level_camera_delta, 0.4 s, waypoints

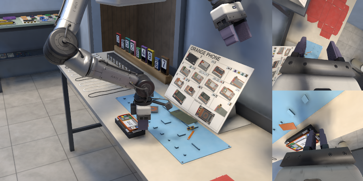R 26 592 990, 0 100 0, 6 0 -100, 15. L 304 204 844, 37 83 -42, -76 1 -65, 63. Base. Camera 645, 0 41 91, 100 0 0

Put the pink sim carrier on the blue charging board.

R478500529500458500498 L500500500 B500500500
